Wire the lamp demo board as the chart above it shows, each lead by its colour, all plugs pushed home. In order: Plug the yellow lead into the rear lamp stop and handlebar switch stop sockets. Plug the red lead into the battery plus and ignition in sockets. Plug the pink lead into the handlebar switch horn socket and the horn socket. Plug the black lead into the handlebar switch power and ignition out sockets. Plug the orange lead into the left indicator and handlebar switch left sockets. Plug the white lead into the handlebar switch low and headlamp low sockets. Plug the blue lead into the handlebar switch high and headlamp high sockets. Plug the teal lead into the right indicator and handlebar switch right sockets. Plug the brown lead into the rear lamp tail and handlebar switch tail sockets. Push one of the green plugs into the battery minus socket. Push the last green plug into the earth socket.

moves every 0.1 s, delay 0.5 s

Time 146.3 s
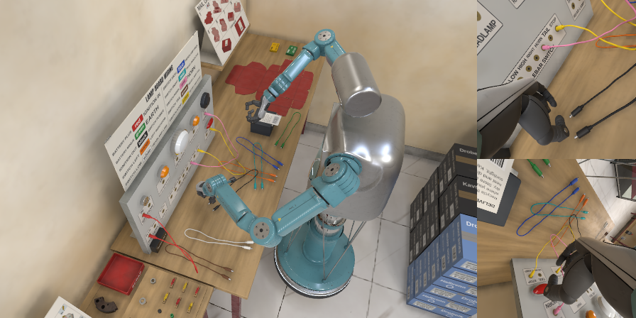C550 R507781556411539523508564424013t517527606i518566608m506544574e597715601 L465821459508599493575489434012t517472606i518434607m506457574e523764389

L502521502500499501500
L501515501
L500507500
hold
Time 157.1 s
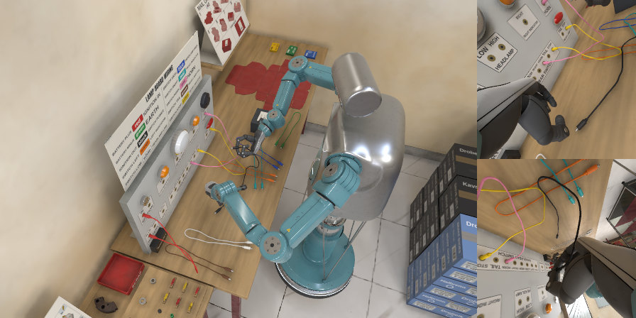C550 R495783500402500481514571430002t518534606i519556609m507545563e570739584 L474815450501600500566499425012t517472606i517434607m506456574e531761373

hold
L501503501500499500500
L503512503500498500500
L505521504500497500500e502507504
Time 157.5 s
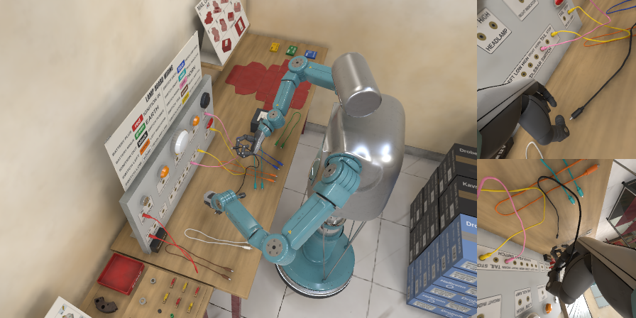C550 R495783500402500481514571430002t518534606i519556609m507545563e570739584 L473821447500600500569500427012t517472606i517434607m506456574e532763373

L505525503500497500500
L503523502500497500500
L502519502500498500500
L501514501
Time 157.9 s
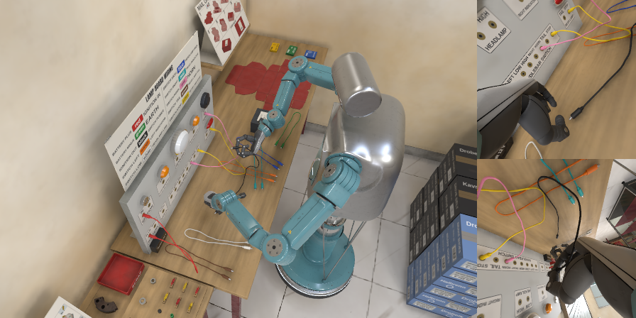C550 R495783500402500481514571430002t518534606i519556609m507545563e570739584 L473823448500600500570500428012t517472606i517434607m506456574e533764373

L500507500
hold
Li500499501
hold
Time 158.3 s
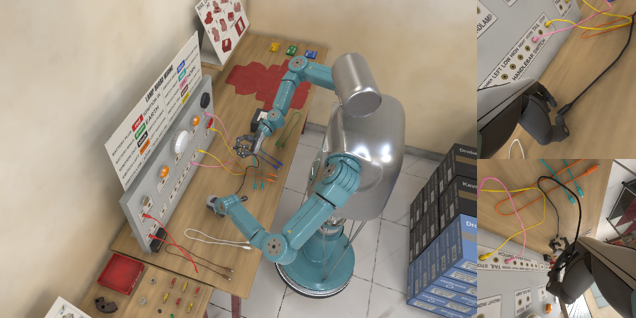C550 R495783500402500481514571430002t518534606i519556609m507545563e570739584 L475833449501600500572500431012t517472606i517434607m506456574e534768376

Lt500496500i500503501
Li500504501
Lt500496501i500504501
Lt500497500i500504500
Li500505500
Lt500498500
